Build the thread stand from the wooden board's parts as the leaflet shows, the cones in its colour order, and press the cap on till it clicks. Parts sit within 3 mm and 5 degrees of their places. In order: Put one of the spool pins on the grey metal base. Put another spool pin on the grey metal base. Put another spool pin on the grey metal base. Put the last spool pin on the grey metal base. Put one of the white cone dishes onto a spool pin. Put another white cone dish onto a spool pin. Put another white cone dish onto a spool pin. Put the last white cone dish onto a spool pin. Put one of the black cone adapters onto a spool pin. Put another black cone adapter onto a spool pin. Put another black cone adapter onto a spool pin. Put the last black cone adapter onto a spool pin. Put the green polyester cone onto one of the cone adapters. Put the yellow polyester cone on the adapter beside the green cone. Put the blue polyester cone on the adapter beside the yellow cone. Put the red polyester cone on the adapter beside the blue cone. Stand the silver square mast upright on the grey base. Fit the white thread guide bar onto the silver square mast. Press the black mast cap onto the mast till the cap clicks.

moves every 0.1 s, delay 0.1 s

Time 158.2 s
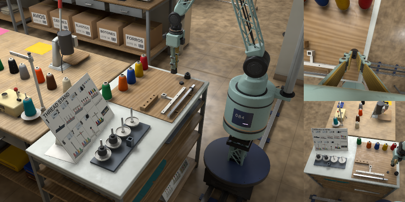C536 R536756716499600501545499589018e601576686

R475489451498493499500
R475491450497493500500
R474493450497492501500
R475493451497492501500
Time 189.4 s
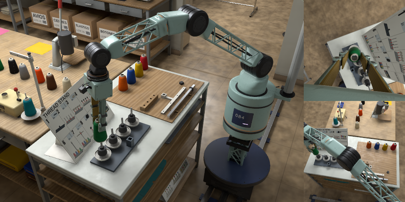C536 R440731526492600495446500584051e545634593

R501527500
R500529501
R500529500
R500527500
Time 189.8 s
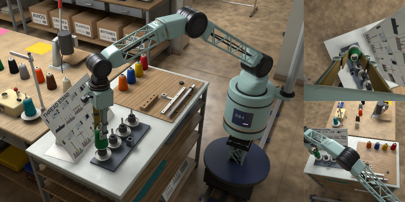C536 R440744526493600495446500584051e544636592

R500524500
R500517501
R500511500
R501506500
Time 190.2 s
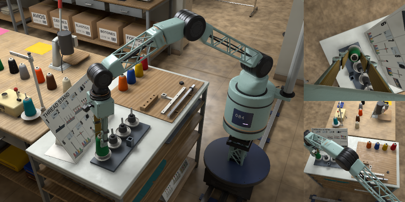C536 R440753526493600495446500584051e542638591

R501504500
R500501500
hold
hold
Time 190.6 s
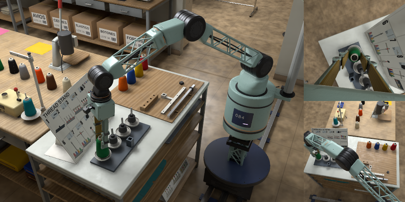C536 R440755526492600495446500584051e542639591

hold
R500500500500500500520
hold
hold
hold
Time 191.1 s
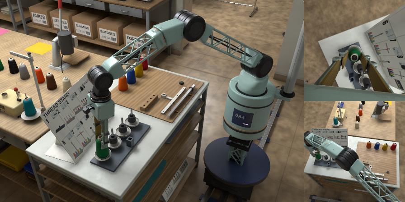C536 R440755526492600495446500584061e542639591

hold
hold
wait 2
R500489500
R500476501
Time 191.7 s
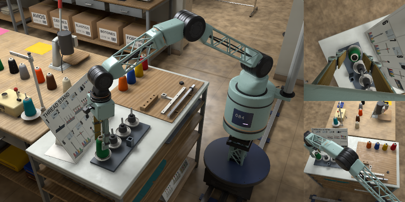C536 R440755526493600495446500584072e543638591

R501461504
R502457511500501499500
R506469528500503499500
R508488545501504499500
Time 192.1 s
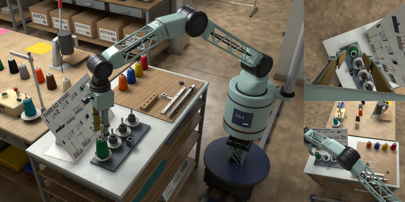C536 R441738530492600495447500585072e546630597

R510497553501504499500
R510499554501504498500
R510499554501504498500
R510500554501504498506
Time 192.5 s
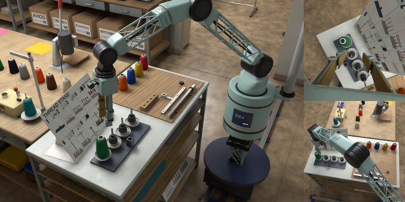C536 R445737553492600496452500588072e552616611

R510500554501504499500
R510500554502504499500
R510500554502504498500
R509500554502505498500
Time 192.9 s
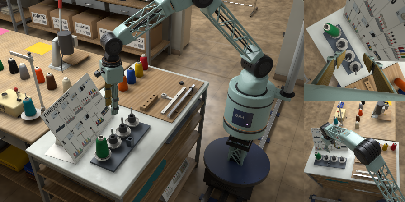C536 R450737577493600496458501591078e557606624

R509500554502505498500
R510500553502504498500
R510500554502504498500
R510500554502504498500
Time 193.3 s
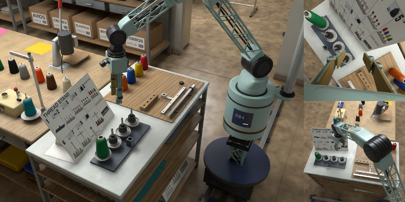C536 R454738601494600496464501593078e560600636

R510500554502504498500
R510500554502505499500
R509501553502505499500
R509500553502504498500
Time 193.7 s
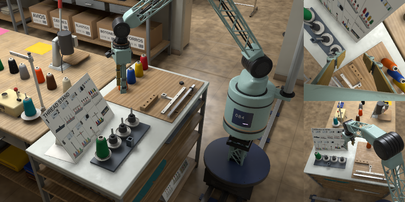C536 R458738625495600497471501596078e564595648

R509500554502504498500
R510500554502504498500
R510500553502504499500
R509501553502505499500
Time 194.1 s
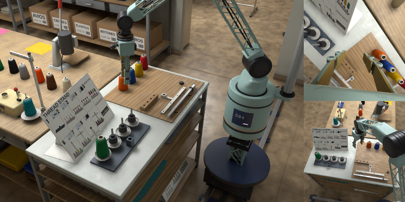C536 R463738648496600497477502597078e567592659

R509501554502505498500
R509501555502504498500
R509500554502504499500
R510499553502504499500
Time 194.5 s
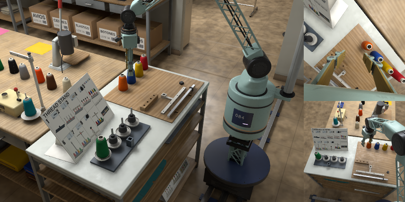C536 R467738672497600498483502599078e570591670

R510500553502504499500
R509501554502505499500
R509501555502505499500
R509501554502504498500
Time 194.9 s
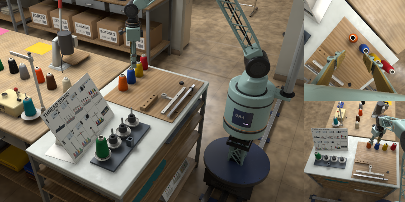C536 R472738696498600498490502599078e571590682

R509501553502504498500
R509502552502504499500
R508509546502504499500
R506517536502503499500
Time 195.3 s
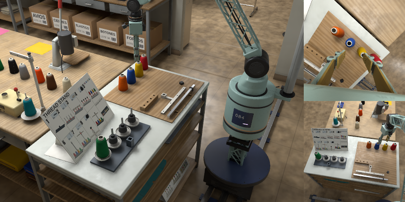C536 R476739719499600498496502600078e571592692

R502520520
R501516506
R499510499
R500506499
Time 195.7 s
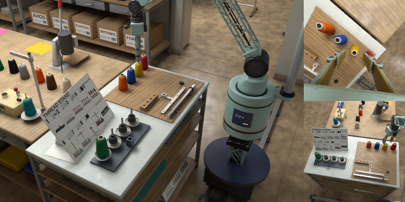C536 R477747727500600499498501600078e568595696

hold
hold
hold
R499510500
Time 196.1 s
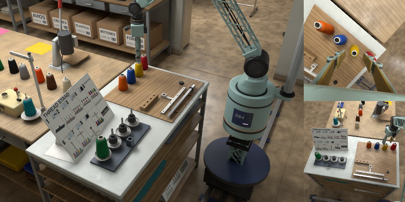C536 R477748727500600500498500600078e568595695

R499520500
R499528500
R500527499
R500523500
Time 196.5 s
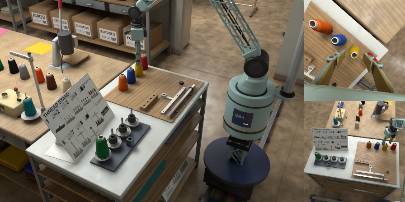C536 R477757727501600500498500600078e563599697

R501516500
R501508500
R500504500
hold
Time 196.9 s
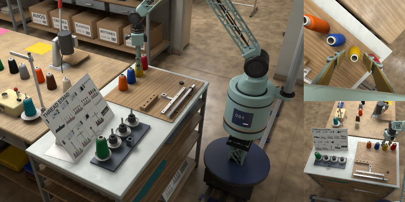C536 R477763727500600500498500600078e561601698

hold
hold
R500500500500500500460
R500500500500500500460
R500500500500500500460
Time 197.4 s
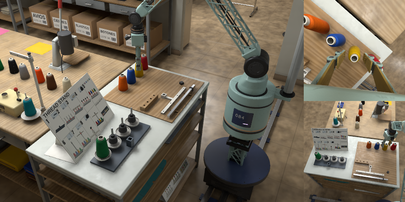C536 R477763727500600500498500600076e561601698

R500500500500500500460
R500500500500500500460
R500500500500500500460
R500500500500500500490
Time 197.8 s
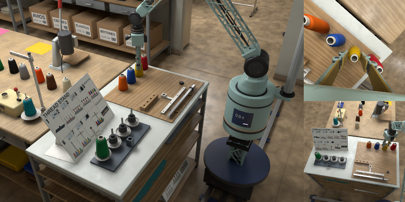C536 R477763727500600500498500600052e561601698

R500500500500500500490
R500494500500500500490
R500484500
R500470500
R500456500
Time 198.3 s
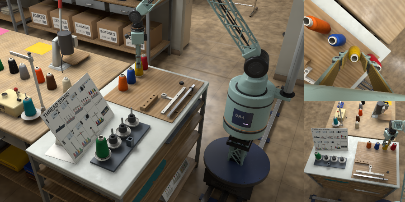C536 R477756727500600500498500600052e564598696

R500449497
R499448493
R497452485500499499500
R496456475500498499500
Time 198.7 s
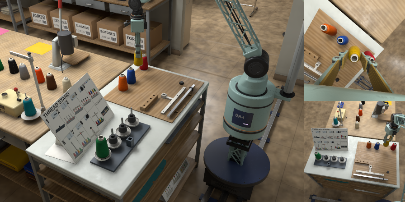C536 R477734723499600500497500600052e574590692

R494464464500497499500
R493474456500496499500
R492484451499495499500
R492492448499495500500
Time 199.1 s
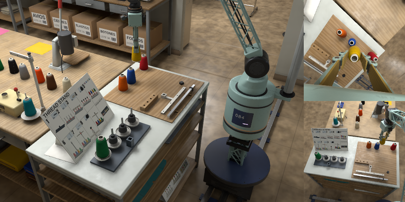C536 R474721705500600502492498600052e578587681

R492497447498495500500
R492499447498495500500
R492500447498495500500
R492500447498495500500
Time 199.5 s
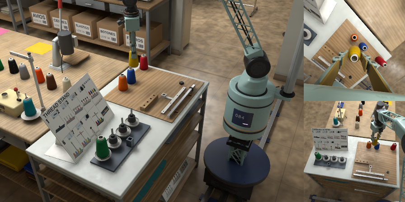C536 R470721681501600501484499599052e577586671

R492499447498496501500
R492499447498496501500
R492500448498495500500
R492501448498495500500
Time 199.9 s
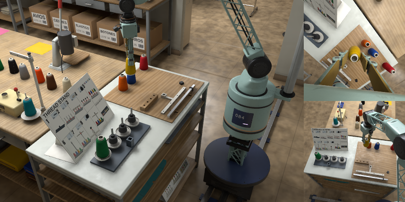C536 R467720658500600501477499597052e574588661

R492500447498495500500
R492499447499495501500
R491500447499495501500
R492500447498496500500
